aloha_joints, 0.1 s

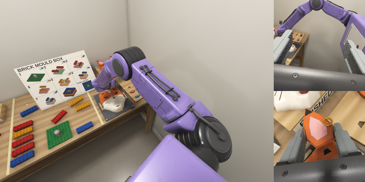R joints 112 3 5 73 75 50 114, 678 -370 107, 46 -63 -63, -81 -59 0, 53. L joints 146 106 64 121 143 90 -84, 330 259 508, 0 -100 -7, -100 0 -1, 94. Torso joints 805. Base. Head -45 48. Camera 106 -55 699, 48 -47 -74, -70 -71 0
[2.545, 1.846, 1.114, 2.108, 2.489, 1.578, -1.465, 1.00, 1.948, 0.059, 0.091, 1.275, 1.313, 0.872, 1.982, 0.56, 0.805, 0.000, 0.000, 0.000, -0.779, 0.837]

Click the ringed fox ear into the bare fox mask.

[2.545, 1.847, 1.115, 2.108, 2.489, 1.579, -1.465, 1.00, 1.943, 0.048, 0.090, 1.290, 1.300, 0.874, 2.012, 0.46, 0.805, 0.000, 0.000, 0.000, -0.778, 0.837]
